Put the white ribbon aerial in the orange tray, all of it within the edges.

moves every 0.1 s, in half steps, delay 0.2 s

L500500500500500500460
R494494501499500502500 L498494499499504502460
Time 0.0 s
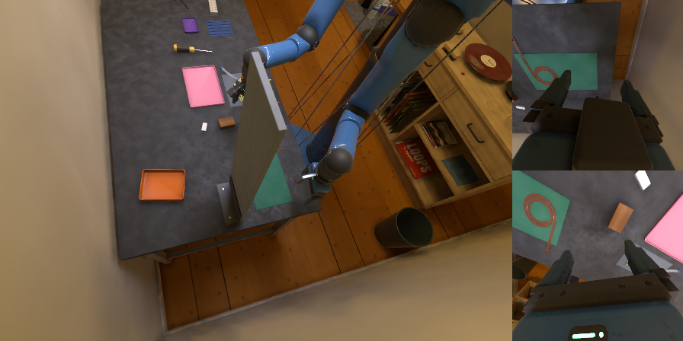C564 R523706411499600496419502559094e578664469 L578706326492600498507498400094e621673393

R488486504498500503500 L494486494497508505460
R476474508495500504500 L491474489492514509500
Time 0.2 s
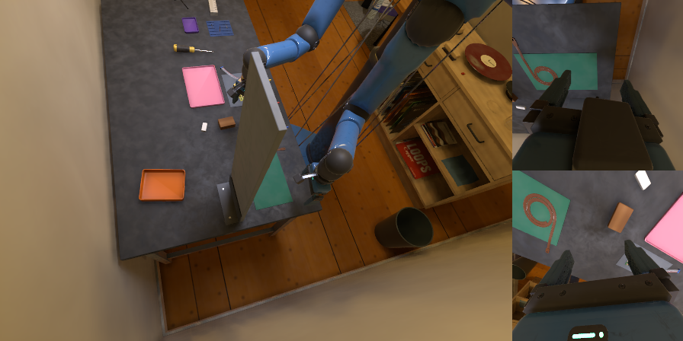C564 R523706411499600495419502559094e578664469 L578706326492600498505498400094e621673393

R466462511493500507500 L486464486488522514460
R458456515491502511500 L481458485486528514460
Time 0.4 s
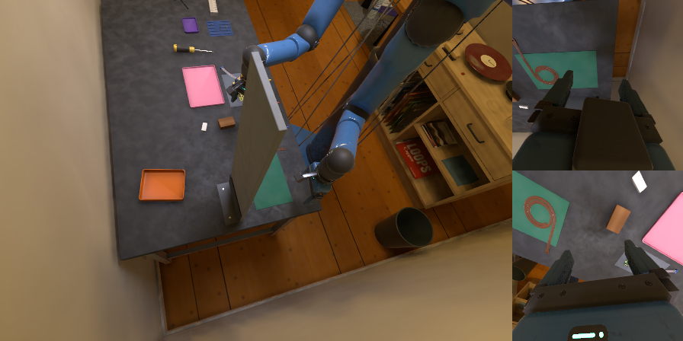C564 R520703412497600494419502559094e577664470 L577703325489599495500495400073e621673393

R454454518492502512500 L480454484483530515500
R453452519492500512500 L482454483483532515500
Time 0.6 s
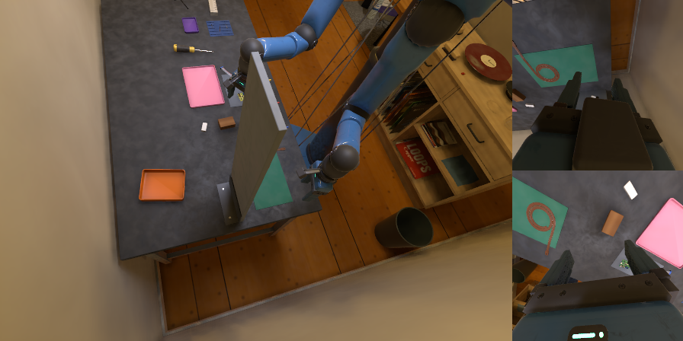C564 R516698413493599490420500560094e576664470 L575699323482598492490490401044e621673392

R453450519492500512500 L482452483483532515500
R453450519492504512500 L480452484481530514500
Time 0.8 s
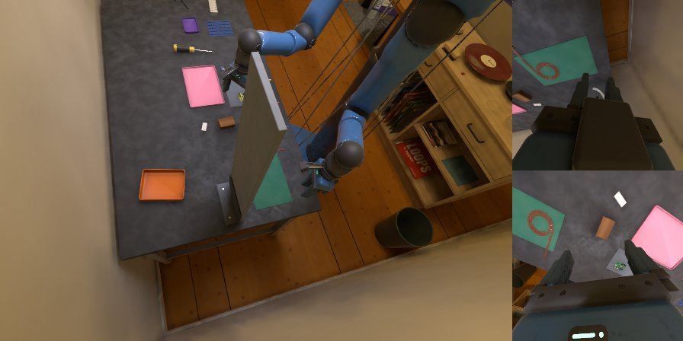C564 R511693415489599487420499560094e574663471 L573693322475596488479483404033e621673392

R452450521492508512500 L481452485481530514500
R454450522492510512500 L480452487481530511500
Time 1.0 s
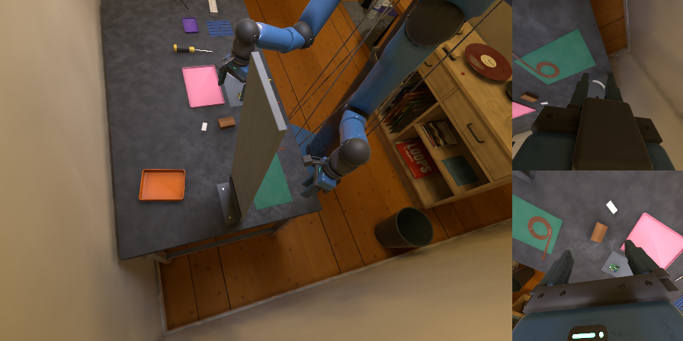C564 R505688418484598484421497561094e572663471 L570688320469594484469474408033e620673391

R454450525492510512500 L480452487479530510500
R457452524492510512500 L482452488478530512500
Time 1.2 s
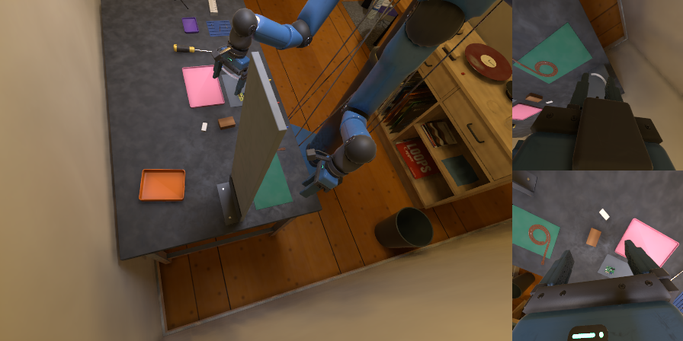C564 R500682420480596482423496564094e570662472 L568683318463591482460466415033e619673390

R461458522493510510500 L483452489478530512500
R468466519494508508500 L481452489477528509500
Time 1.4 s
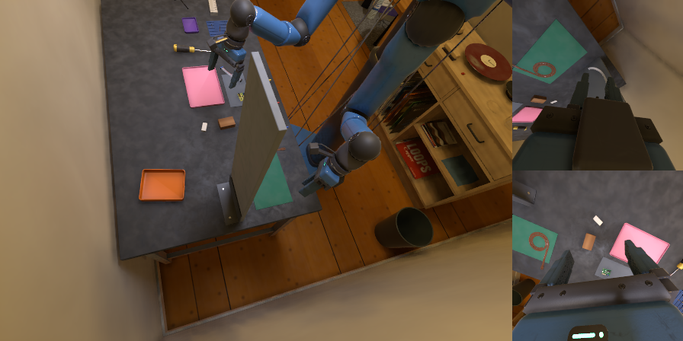C564 R495677423475595480426494567094e568661473 L566678317456587479452458423033e619673388

R476474515496506507500 L481452489477528509500
R485482512 L482452491477530509500
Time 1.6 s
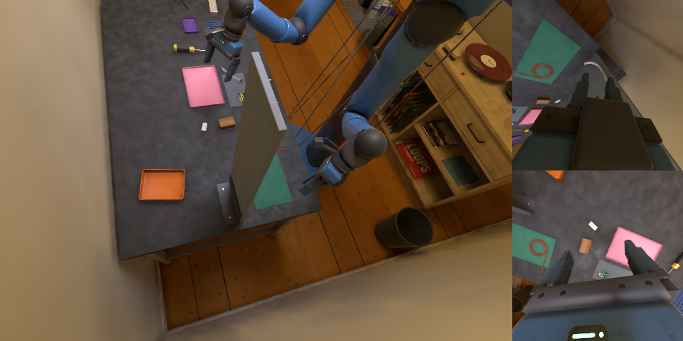C564 R492673425471593479428493569094e566661473 L564672316451584476446450433033e618673387

R494492506 L482452491476528508500
L481452492474528507500
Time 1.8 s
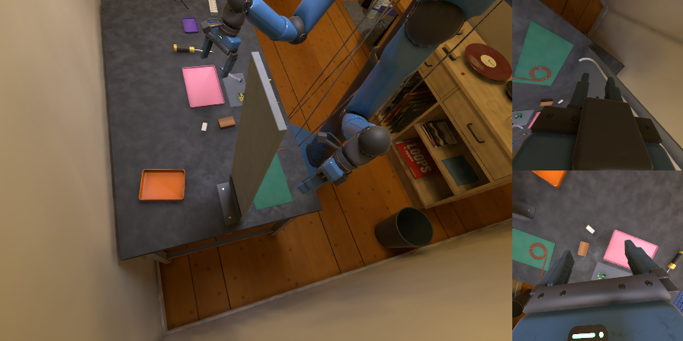C564 R490671426469593478429493570094e565660473 L562667315445580475441442444033e617673385

L482452495474528507500
L484450494474528507500
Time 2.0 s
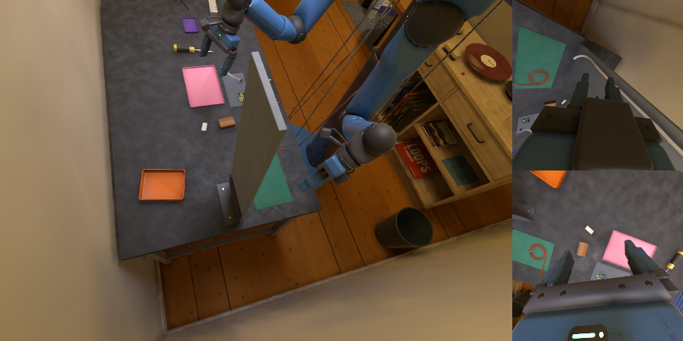C564 R490671427469593478429493570094e565660473 L560662314441576474437436456033e617672383

L484452494473526504500
L482452495473526504500
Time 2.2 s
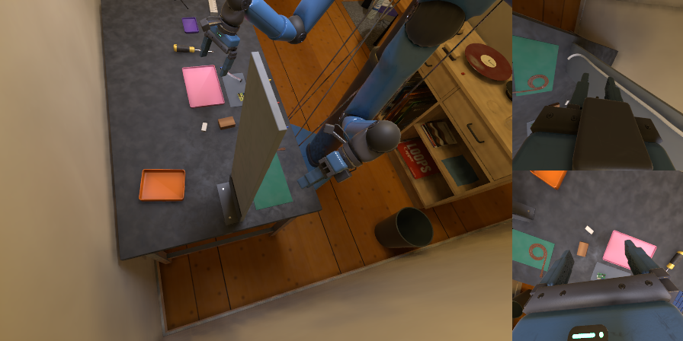C564 R490671427469593478429493570094e565660473 L558656313436572473435430470033e616672380

L481452497473526504500
L483452496473526504500
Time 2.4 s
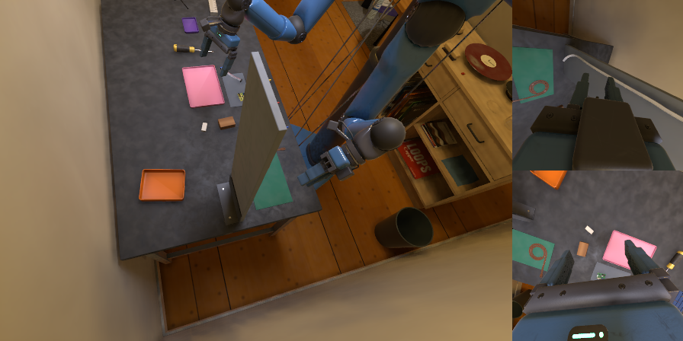C564 R490671427469593478429493570094e565660473 L556651313432568472433427484033e615672377

R500498500 L484452499471526504500
L484452499471526504500
